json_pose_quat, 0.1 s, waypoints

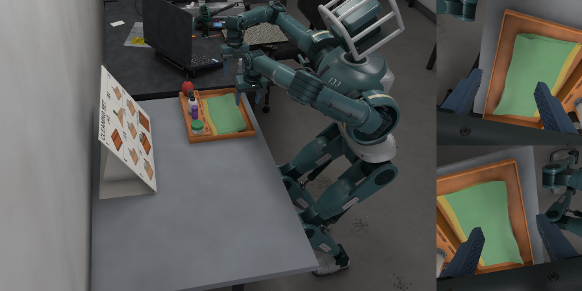R 383 -292 135, 0 19 -98, -100 -1 0, 66. L 381 -92 136, 1 -20 -98, 100 2 1, 67. Base. Camera 779 1198 1107, -16 -73 -67, -98 20 2
{"right": {"position": [0.383, -0.292, 0.135], "rotation": [0.068, -0.706, 0.702, 0.070], "gripper": 0.066}, "left": {"position": [0.381, -0.092, 0.136], "rotation": [0.077, 0.697, 0.710, -0.068], "gripper": 0.067}, "base": [0.000, 0.000, 0.000]}

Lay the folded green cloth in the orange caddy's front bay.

{"right": {"position": [0.382, -0.291, 0.174], "rotation": [0.065, -0.703, 0.704, 0.073], "gripper": 0.100}, "left": {"position": [0.379, -0.092, 0.175], "rotation": [0.075, 0.700, 0.707, -0.069], "gripper": 0.100}}
